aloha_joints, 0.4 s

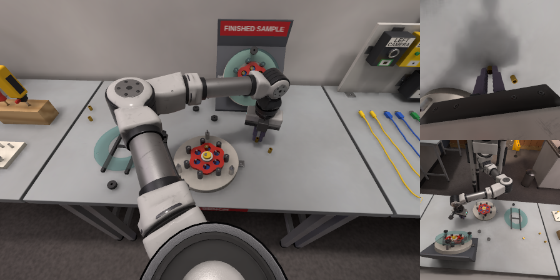R joints -35 98 95 107 84 83 -59, 701 -148 25, 0 0 -100, -20 -98 0, 12. Torso joints 622. Base. Head 3 50. Camera 247 4 548, 64 3 -77, 5 -100 0
[-0.619, 1.705, 1.654, 1.871, 1.467, 1.453, -1.038, 0.11, 0.622, 0.000, 0.000, 0.000, 0.046, 0.879]

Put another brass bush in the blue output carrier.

[-0.672, 1.767, 1.545, 1.903, 1.378, 1.532, -1.028, 0.00, 0.622, 0.000, 0.000, 0.000, 0.046, 0.879]
